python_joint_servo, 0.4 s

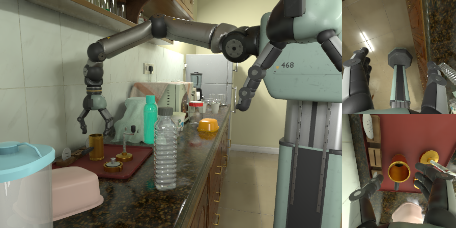R joints -20 109 -15 77 -59 25 -41, 367 -711 965, 0 0 -100, -60 80 0, 72, tips 0 -45 145, 23 43 146, 0 44 147, -23 44 147. L joints 128 8 -124 81 -69 41 -111, 586 63 1151, 0 0 -100, 0 -100 0, 126, tips 0 76 145, 23 -74 147, 0 -74 147, -23 -74 147. Torso joints 786. Base. Camera 964 137 1191, -78 -61 -16, -61 79 1
right.servo_j([-0.345, 1.902, -0.255, 1.351, -1.022, 0.431, -0.722])
right.gripper.move(0.072)
right.move_thumb(0.000, -0.045, 0.145)
right.move_index(0.023, 0.043, 0.146)
right.move_middle(0.000, 0.044, 0.147)
right.move_ring(-0.023, 0.044, 0.147)
left.servo_j([2.228, 0.143, -2.164, 1.409, -1.207, 0.716, -1.940])
left.gripper.move(0.126)
left.move_thumb(0.000, 0.076, 0.145)
left.move_index(0.023, -0.074, 0.147)
left.move_middle(0.000, -0.074, 0.147)
left.move_ring(-0.023, -0.074, 0.147)
torso.move(0.786)
base.move(0.000, 0.000, 0.000)

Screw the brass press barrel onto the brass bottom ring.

right.servo_j([-0.453, 1.868, -0.192, 1.331, -0.969, 0.406, -0.709])
right.gripper.move(0.063)
right.move_thumb(0.000, -0.040, 0.145)
right.move_index(0.023, 0.038, 0.146)
right.move_middle(0.000, 0.040, 0.147)
right.move_ring(-0.023, 0.039, 0.147)
left.servo_j([2.228, 0.144, -2.164, 1.410, -1.206, 0.715, -1.940])
